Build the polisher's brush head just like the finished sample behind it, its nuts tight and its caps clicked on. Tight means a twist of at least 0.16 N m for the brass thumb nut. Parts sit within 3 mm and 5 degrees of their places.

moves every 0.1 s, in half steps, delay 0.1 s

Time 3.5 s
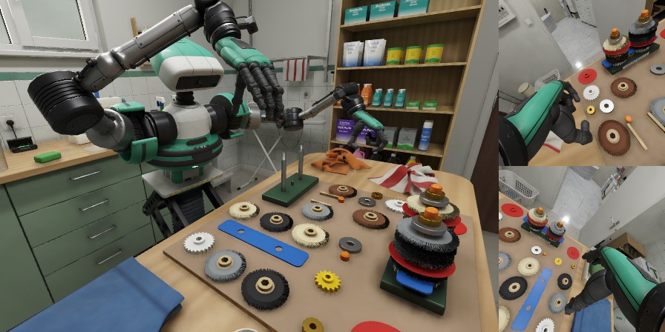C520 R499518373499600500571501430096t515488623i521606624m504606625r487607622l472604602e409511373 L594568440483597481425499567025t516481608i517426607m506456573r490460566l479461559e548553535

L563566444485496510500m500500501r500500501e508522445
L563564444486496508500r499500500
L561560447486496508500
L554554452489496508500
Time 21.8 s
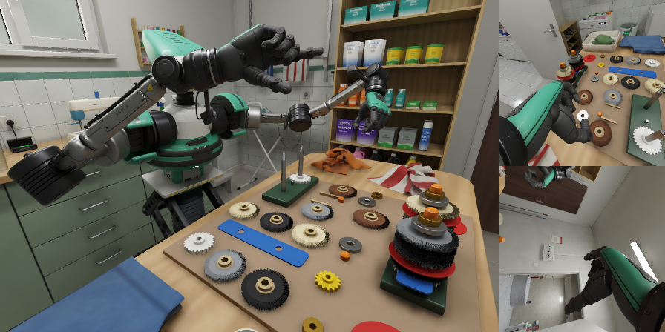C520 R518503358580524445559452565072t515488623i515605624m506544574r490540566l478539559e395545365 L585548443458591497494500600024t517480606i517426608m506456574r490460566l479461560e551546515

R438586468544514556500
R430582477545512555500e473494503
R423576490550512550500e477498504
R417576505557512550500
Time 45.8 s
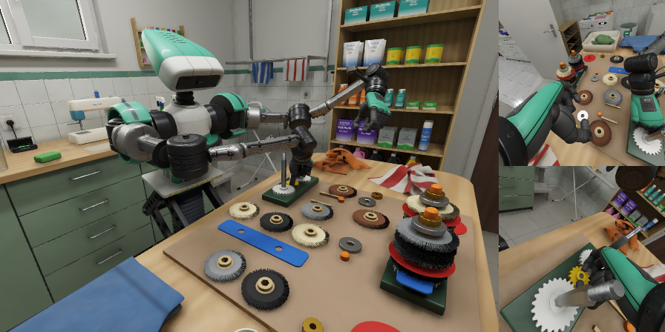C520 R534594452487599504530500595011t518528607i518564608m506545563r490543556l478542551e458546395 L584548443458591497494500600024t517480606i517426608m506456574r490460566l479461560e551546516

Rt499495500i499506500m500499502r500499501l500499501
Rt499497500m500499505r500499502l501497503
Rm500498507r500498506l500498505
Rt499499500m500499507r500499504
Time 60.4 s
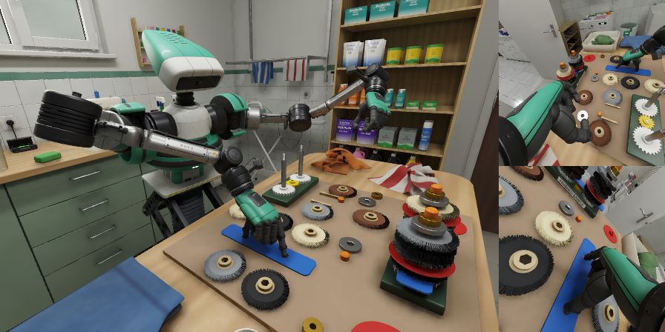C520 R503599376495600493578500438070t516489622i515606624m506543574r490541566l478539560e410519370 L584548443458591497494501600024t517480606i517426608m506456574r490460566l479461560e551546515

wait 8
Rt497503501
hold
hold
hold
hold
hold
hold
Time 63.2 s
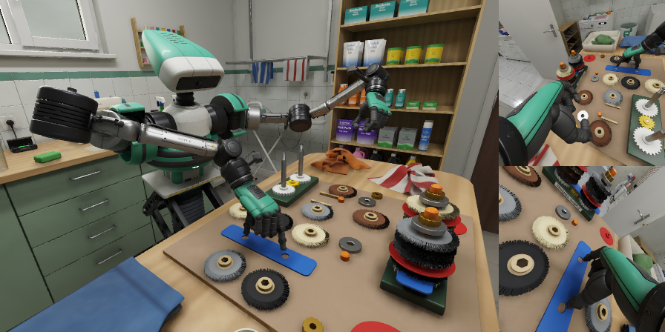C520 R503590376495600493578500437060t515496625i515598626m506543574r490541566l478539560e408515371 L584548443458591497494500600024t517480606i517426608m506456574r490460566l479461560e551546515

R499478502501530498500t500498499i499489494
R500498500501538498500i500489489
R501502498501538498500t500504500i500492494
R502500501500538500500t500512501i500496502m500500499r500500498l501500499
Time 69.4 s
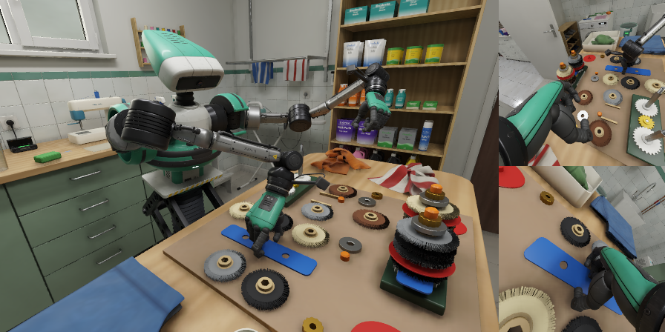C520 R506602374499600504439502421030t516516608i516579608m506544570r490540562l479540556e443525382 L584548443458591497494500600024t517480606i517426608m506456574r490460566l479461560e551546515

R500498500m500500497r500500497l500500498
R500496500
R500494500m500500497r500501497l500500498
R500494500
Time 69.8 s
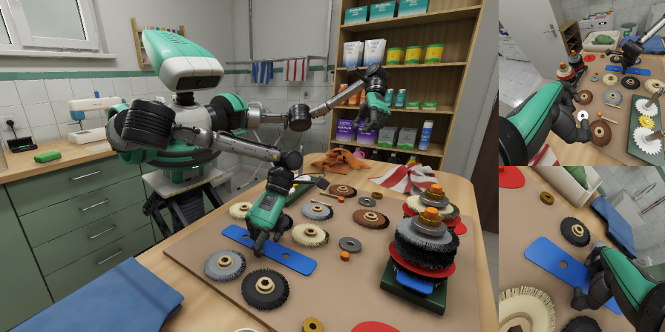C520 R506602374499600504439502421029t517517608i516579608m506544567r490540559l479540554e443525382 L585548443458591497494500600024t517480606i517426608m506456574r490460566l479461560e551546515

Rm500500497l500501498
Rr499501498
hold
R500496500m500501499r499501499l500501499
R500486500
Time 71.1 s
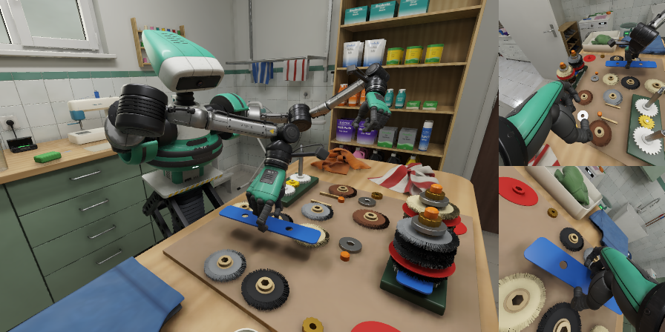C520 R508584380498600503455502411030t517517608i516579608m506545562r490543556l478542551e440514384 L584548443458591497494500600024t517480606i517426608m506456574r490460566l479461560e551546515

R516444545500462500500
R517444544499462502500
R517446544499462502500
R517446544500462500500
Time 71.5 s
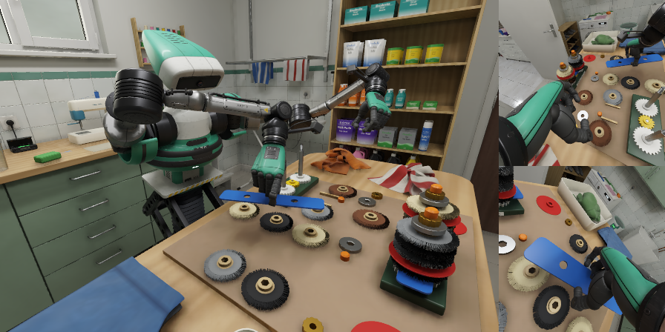C520 R512573389497600502482501402030t517517608i516579608m506545562r490543556l478542551e439508386 L584548443458591497494500600024t517480606i517426608m506456574r490460566l479461560e551546515

R515448543500462500500e490474510
R515452543500462500500e491472513
R516458545500462500500
R518464546500462500500
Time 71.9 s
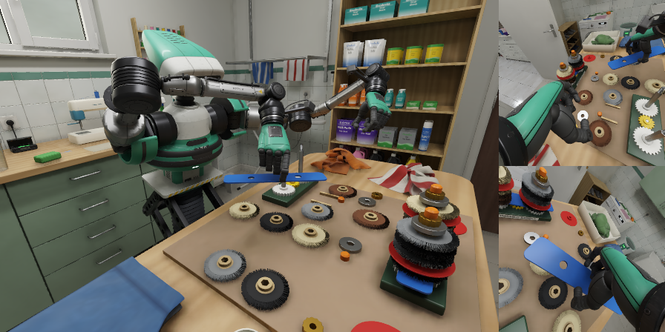C520 R515563399496600501510501401030t517517608i516579608m506545562r490543556l478542551e437503388 L584548443458591497494500600024t517480606i517426608m506456574r490460566l479461560e551546515

R519468549500460500500
R522472556500460500500
R524476564499462497500
R525482566499462497500
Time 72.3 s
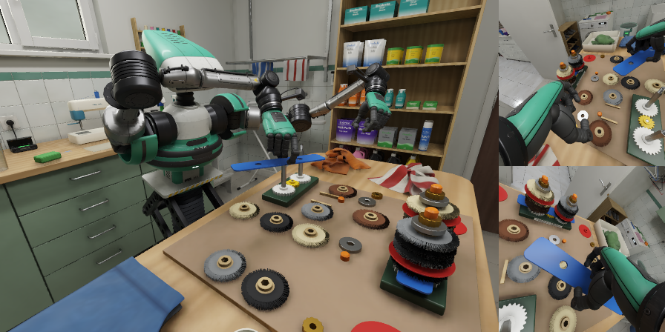C520 R520556410496600500538501408030t517517608i516579608m506545562r490543556l478542551e438502391 L584548443458591497494500600024t517480606i517426608m506456574r490460566l479461560e551546515

R525488566500462500500e514494517
R525494566500462500500e517496519
R526496565500462500500e518500517
R523500561500464500500e516502513
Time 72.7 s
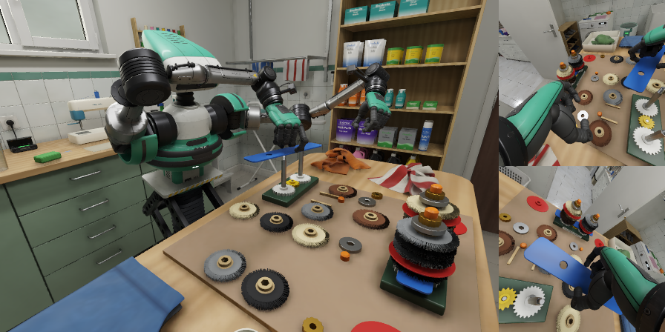C520 R525554424497600498562500422030t517517608i516579608m506545562r490543556l478542551e442501395 L584548443458591497494500600024t517480606i517426608m506456574r490460566l479461560e551546515

R523498554501468498500
R514498540501478498500
R509500525501486498500
hold
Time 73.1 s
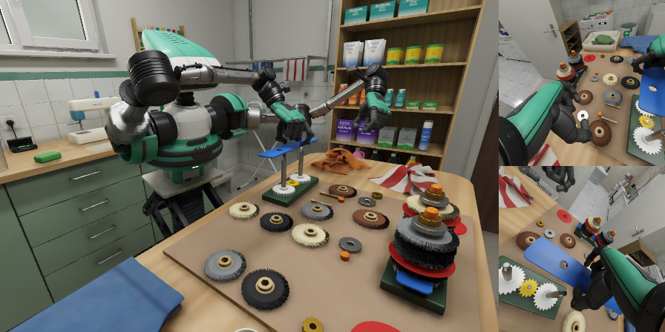C520 R529554434498600498577500436030t517517608i516579608m506545562r490543556l478542551e445502397 L585548443458591497494500600024t517480606i517426608m506456574r490460566l479461560e551546515

hold
R500498500500500500500
hold
R499498502
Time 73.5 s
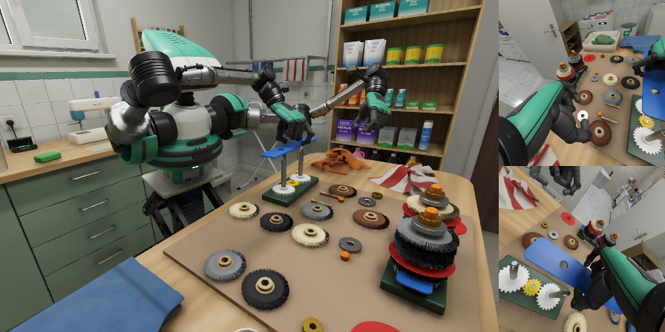C520 R530554435498600498578500437030t517517608i516579608m506545562r490543556l478542551e445502397 L584548443458591497494500600024t517480606i517426608m506456574r490460566l479461560e551546515

R500500509
R503502520
R510506540
R515510556
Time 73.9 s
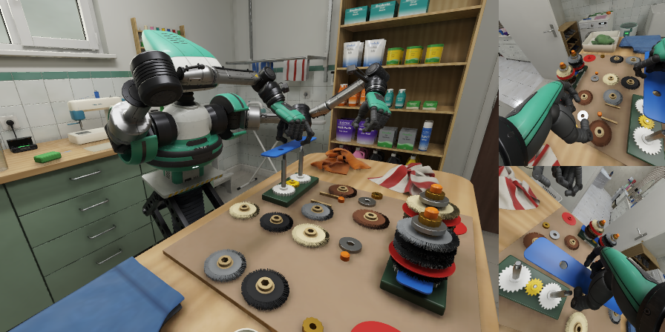C520 R530554436498600498578500437030t517517608i516579608m506545562r490543556l478542551e446502398 L584548443458591497494500600024t517480606i517426608m506456574r490460566l479461560e551546515

R518512567500498500500e542516539
R517512569e543524538
R512514552
R508518532
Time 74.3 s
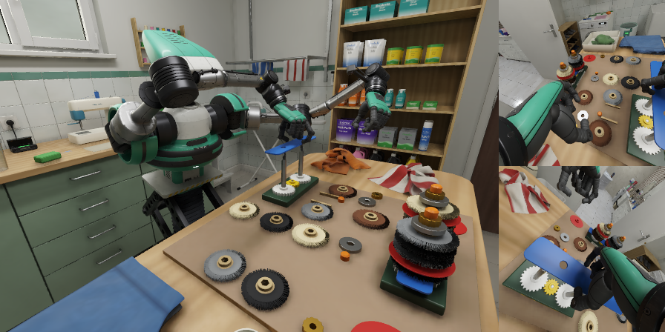C520 R534557451498600498578500438030t517517608i516579608m506545562r490543556l478542551e455505407 L585548443458591497494500600024t517480606i517426608m506456574r490460566l479461560e551546515

R502522513
R500528504
R500530500e510522494
R500528500e510528490
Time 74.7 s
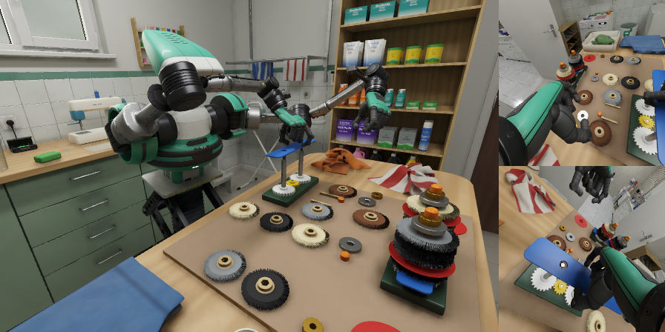C520 R534563454498600498578500438030t517517608i516579608m506545562r490543556l478542551e457508408 L584548443458591497494500600024t517480606i517426608m506456574r490460566l479461560e551546515

R500528500e510528490
R498528499e507518495
R497532501e508524493
R497536501e514540492
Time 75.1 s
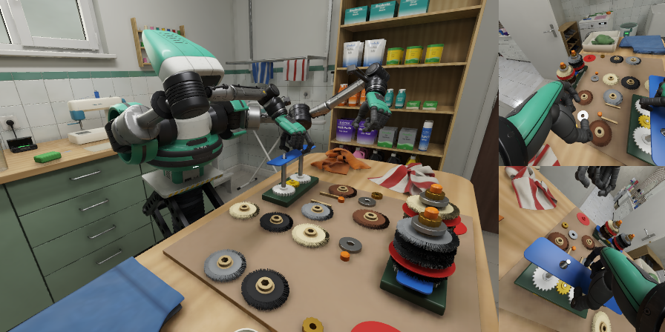C520 R535568454498600498578500438030t517517608i516579608m506545562r490543556l478542551e459512406 L585548443458591497494501600024t517480606i517426608m506456574r490460566l479461560e551546515

R500546500e515546490
R501560498e516558491
R500562500e515566490
R497564501e512566491
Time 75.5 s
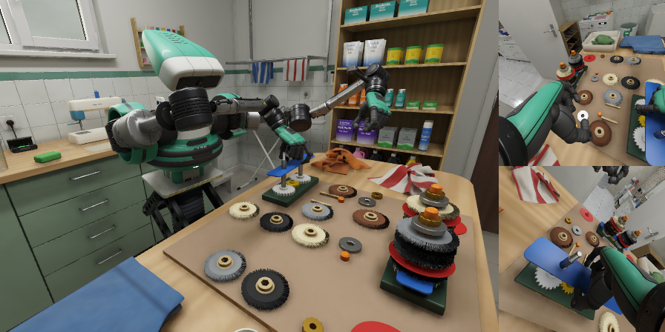C520 R534580454498600498578500438030t517517608i516579608m506545562r490543556l478542551e462526403 L585548443458591497494501600024t517480606i517426608m506456574r490460566l479461560e551546515

R500550500498500499500e509554496
R500536500e505546496
R500524500e502532496
R500516500t499513496i502486496
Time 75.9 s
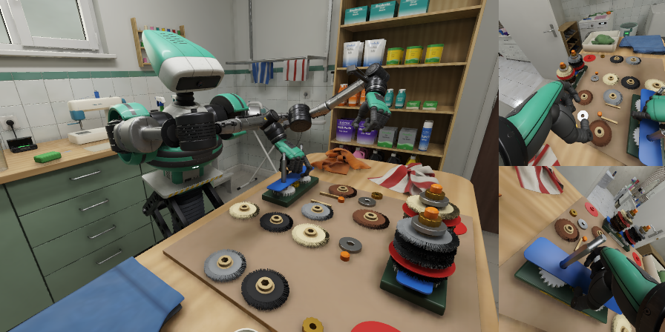C520 R534589454498600497578500438030t517517608i516579608m506545562r490543556l478542551e463534403 L585548443458591497494500600024t517480606i517426608m506456574r490460566l479461560e551546515

R498510499t500505499i501495499
Rt500499500i500500501
Ri499502502
R500500500t499498501i499503504
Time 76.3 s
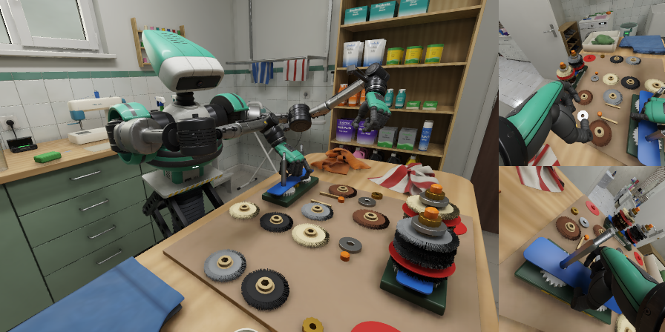C520 R534591454498600497578500438031t516516608i516579609m506545562r490543556l478542551e463536403 L584548443458591497494500600024t517480606i517426608m506456574r490460566l479461560e551546515

Rt499496504i499504506m500500501r500499501l500500501
Rt499494506i500503505m500499505r500498504l501498503
Rm500498507r500499503l501497504
Ri500500501m500498508r500499506l500499504
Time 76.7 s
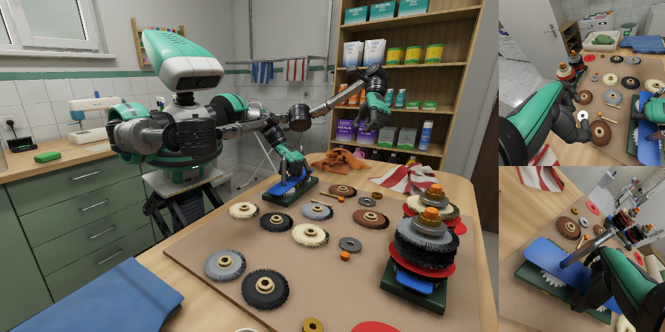C520 R534591454498600497578500438037t515512612i515583615m506545564r490542557l478542552e463536403 L584548443458591497494500600024t517480606i517426608m506456574r490460566l479461560e551546515

R499498502t500503497i500497496m500500507r500499507l501499506
R499486502t501506493i501492492l501499505
R500470500i501494493
R498444499t500504495m500500501
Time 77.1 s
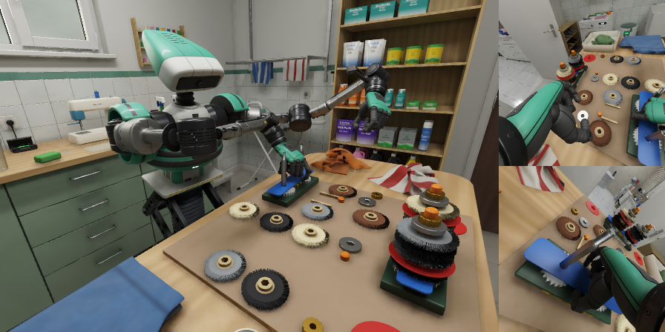C520 R534589454498600497579500438031t516515610i516577610m506544574r490541565l479539559e463535403 L585548443458591497494500600024t517480606i517426608m506456574r490460566l479461560e551546515

R498420499t500504498i500498499e495460502
R499400502t500504499i500497500e489426508
R498392499t500504500i500495499m500500499l500500499e480400512 Le501500498
R491398484503498499500t500501500i500499500m499500500l500501500e464402499
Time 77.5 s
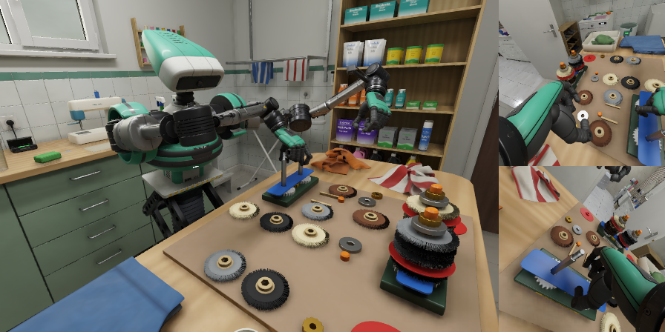C520 R534572454498600497578499438025t516519606i516574608m506544574r490541566l479539560e461521404 L585548443458591497494500600024t517480606i517426608m506456574r490460566l479461560e551546515

R484408464506494497500t501503499i501496499m500500499l500500499e454432472
R472438430510488494500t501500500i500501500m500500501l500500501e437476428
R464468405514486492500e418506400
R459492393516484491500e411544389
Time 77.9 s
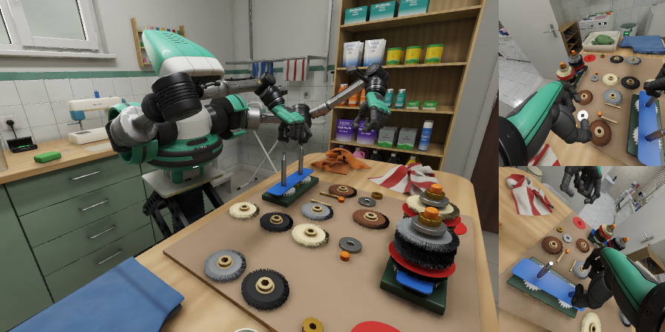C520 R531557446501600501581500441021t517522606i517571607m506544574r490541566l478539559e453512397 L585547444458591497494501600024t517480606i517426608m506456574r490460566l479461560e551546515

R459502393517482489500l501500500e402558396
R460524398519482490500
R462546404518482492500
R466562413518482492500
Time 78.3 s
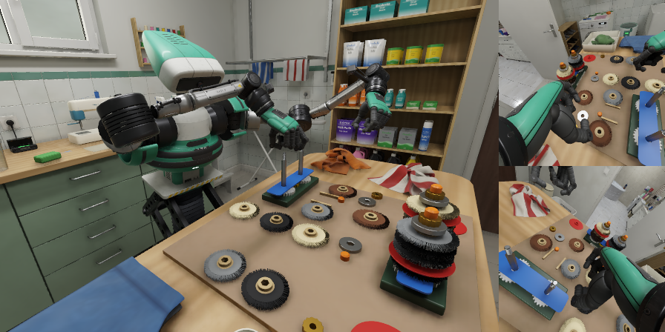C520 R522559422508598516589500454023t517521607i517573607m506544575r490541566l479539560e427527372 L585548443458591497494500600024t517480606i517426608m506456574r490460566l479461560e551547515

R468576421517482494500
R473584425519482495500e413566475
R473584428519484495500e419556485
R475578434517486494500e429548493
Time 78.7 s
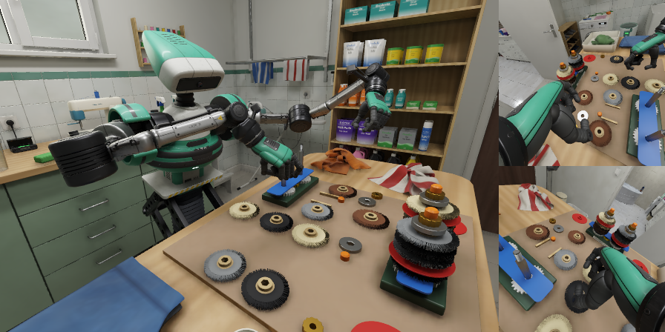C520 R516575406510595530594501466023t517521607i517573607m506544575r490541566l479539560e408541366 L584547443458591497494500600024t517480606i517426608m506456574r490460566l479461560e551546515

R476570441515486494500
R483550456510490494500
R489532474506494497500
R497514489
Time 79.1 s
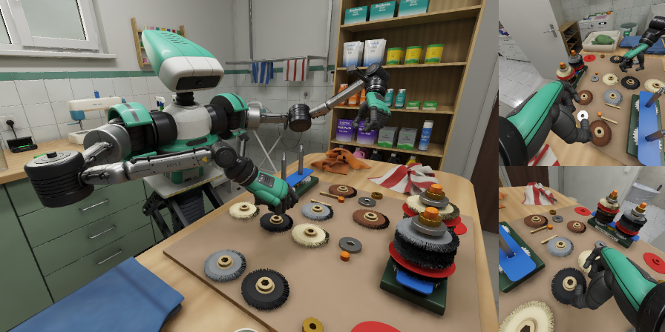C520 R512587396511591540597500474023t517521607i517573607m506544575r490541566l479539560e399548365 L584548443458591497494500600024t517480606i517426608m506456574r490460566l479461560e551546515

hold
R500498500
hold
hold
hold
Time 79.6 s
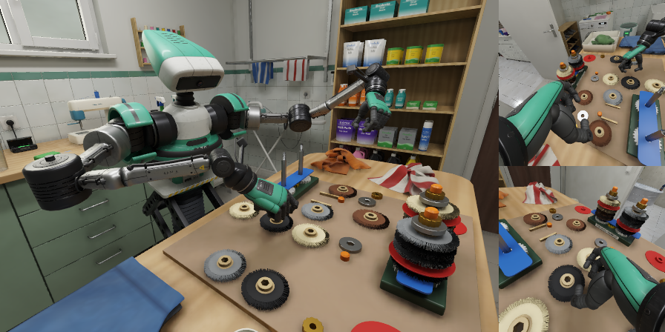C520 R512588395511591541597500475023t517521607i517573607m506544575r490541566l479539560e399548365 L584548443458591497494500600024t517480606i517426608m506456574r490460566l479461560e551546515

R501504507
R501510514
R504520525
R506530531
R507536529
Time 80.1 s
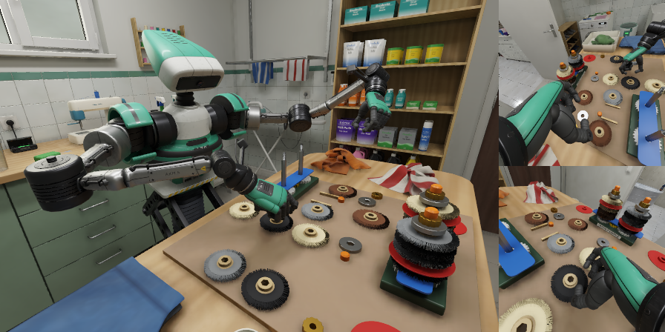C520 R512591398511591541597500475023t517521607i517573607m506544575r490541566l479539560e401550366 L584548443458591497494500600024t517480606i517426608m506456574r490460566l479461560e551546515

R504536523
R502530513
R501522507t500503500i500497500
Rt500505500i500495500
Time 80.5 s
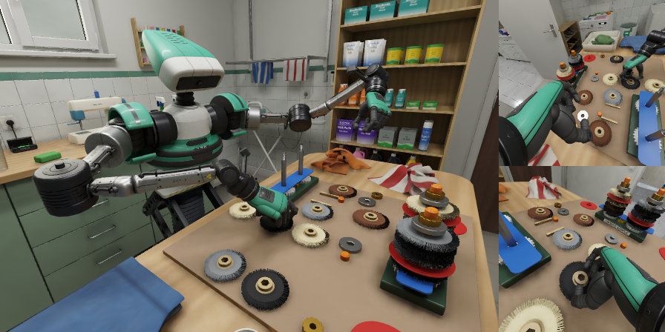C520 R513598402511591541597500475023t517521607i517573607m506544575r490541566l479539560e402553366 L584548443458591497494500600024t517480606i517426608m506456574r490460566l479461560e551546515

R500502500
Rt500503500i500495500
Ri500495500
Rt500502500
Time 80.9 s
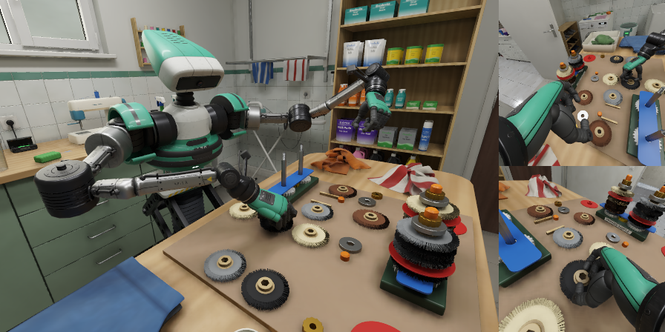C520 R513599403511591541597500475015t517526607i517568608m506544575r490541566l479539560e402553366 L584548443458591497494500600024t517480606i517426608m506456574r490460566l479461560e551546515

Rt500499500i500499500
Rt500502498i500497498m500500498r500500499l500500498
Rt500505497i501494497m500500497r500500497l500500497
R500498500t500507498i501493497m500500497l501500497
R500488500t501507498i502491497m500500497r500500497l501500497
R499474502i501492498m500500497r500500497
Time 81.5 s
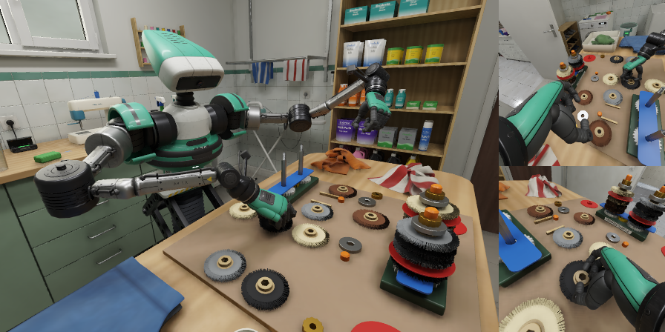C520 R513599402511591541597500475014t517526607i517566607m506544572r490540563l479539557e402553366 L584548443458591497494500600024t517480606i517426608m506456574r490460566l479461560e551546515

R500456504t500504498i500495498m500500497l500500498e499480497
R502442508t500503498i500496498m500500497r500500497l500500498e506472497
R505432519m500500497l500501498e513470498
R507426529m500500497r500501498e519472499
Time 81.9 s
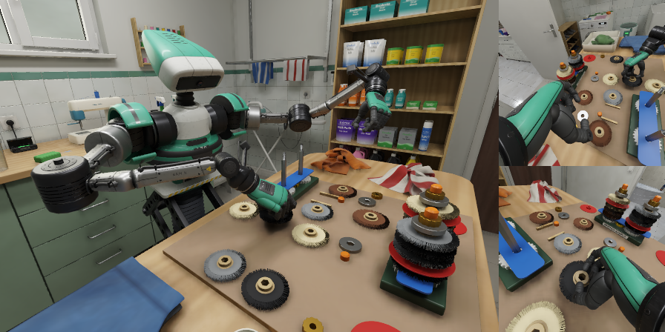C520 R514589404511591541597500474014t517526607i517566608m506544568r490540560l479539554e403548365 L584548443458591497494500600024t517480606i517426608m506456574r490460566l479461560e551546515

R511416538m500501498l500501499e525468500
R513410543i501495498r500501499l500501499e531464501
R515404547r500501499e535456503
R513406546t500503498m500500499
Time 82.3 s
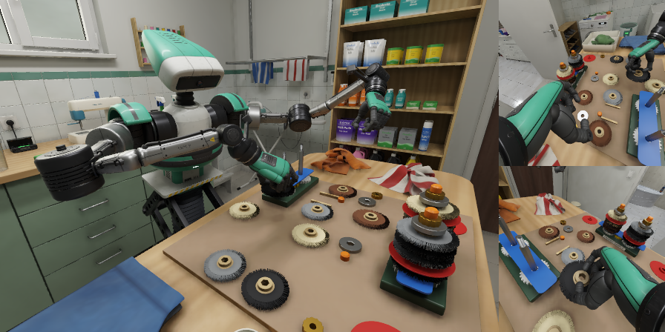C520 R516571412511591541597500475014t518526607i517566608m506545565r490541558l478541553e410540366 L584548443458591497494500600024t517480606i517426608m506456574r490460566l479461560e551546515

R511414543t500504498i501494498r499501499l500501499
R509426537m500500498r499501498
R508446527
R505466516r500501499l500500499
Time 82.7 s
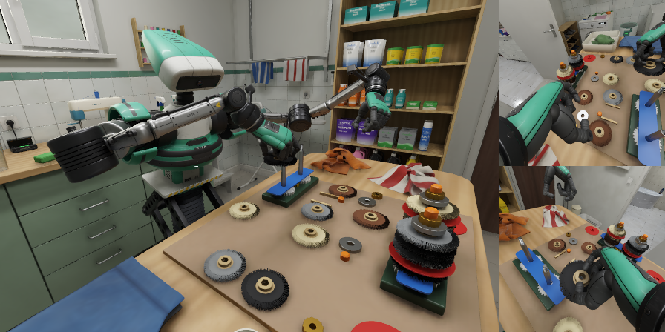C520 R518554420511591540597500475014t518526607i517566608m506545564r490542557l478542552e417533368 L584548443458591497494500600024t517480606i517426608m506456574r490460566l479461560e551546515

R502484508i501494497
hold
hold
R498500499501502498500
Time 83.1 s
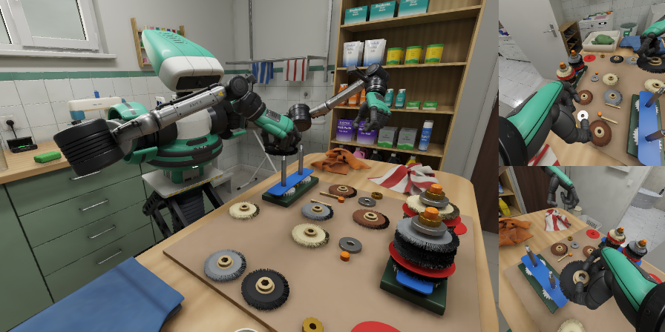C520 R519552422511591541597500475014t518526607i517566608m506545563r490543556l478542551e418532368 L584548443458591497494500600024t517480606i517426608m506456574r490460566l479461560e551546515

Rt499502499i501495498
R499500502500500500500m500500501r500500501l501500501
hold
R502500508m500500502r500499501
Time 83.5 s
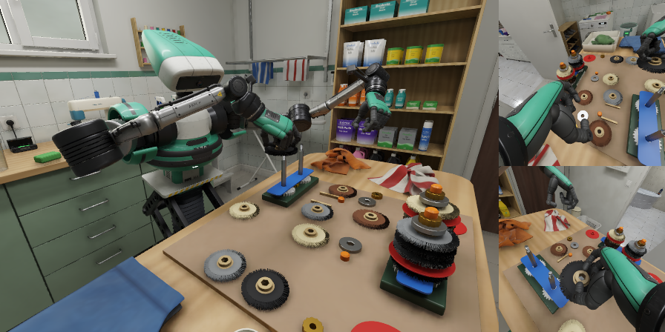C520 R519552422511591541597500474014t517526607i518566608m506545564r490543557l478542551e418532368 L584548443458591497494500600024t517480606i517426608m506456574r490460566l479461560e551546515

R505502519
R508506539500498500500
R513508555
R516510566500498500500e541486516
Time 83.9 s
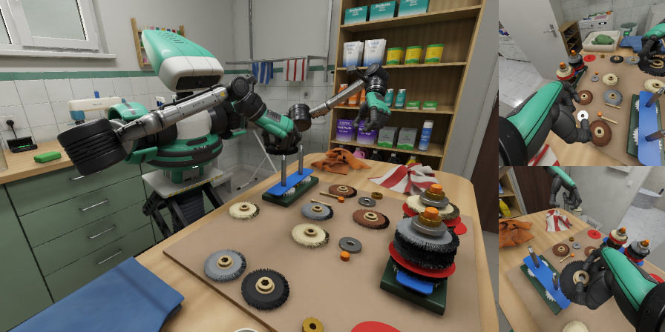C520 R520553427511591541597500475014t517526607i518566608m506545565r490542557l478542552e422531369 L584548443458591497494500600024t517480606i517426608m506456574r490460566l479461560e551546515

R518512567500498500500
R514514553
R509516533
R503522515
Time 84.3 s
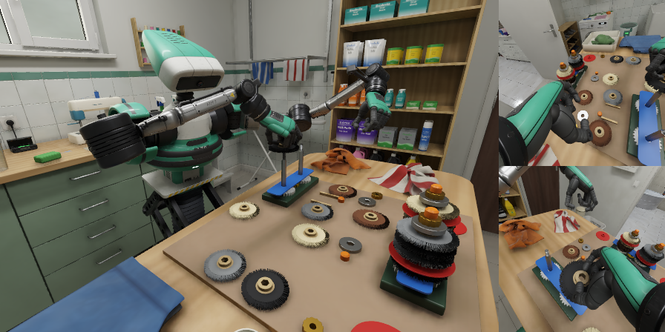C520 R523556440510591541597500476014t517526607i518566608m506545565r490542557l478542552e430530373 L585548443458591497494500600024t517480606i517426608m506456574r490460566l479461560e551546515

R500526504
R498530499
R498530499
R500528500
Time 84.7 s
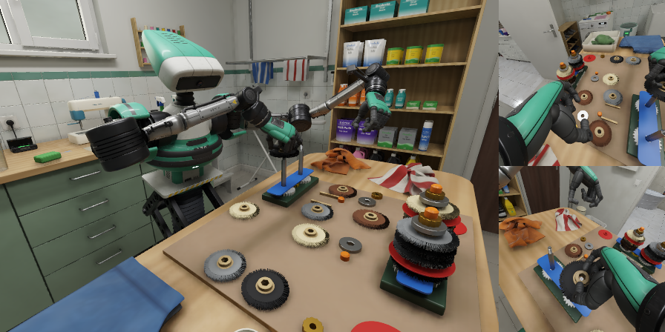C520 R523561441510591541597500476014t517526607i518566608m506545565r490542557l478542552e430533372 L584548443458591497494500600024t517480606i517426608m506456574r490460566l479461560e551546515

R500528500
R500530500
R500534500e498508499
R500544500
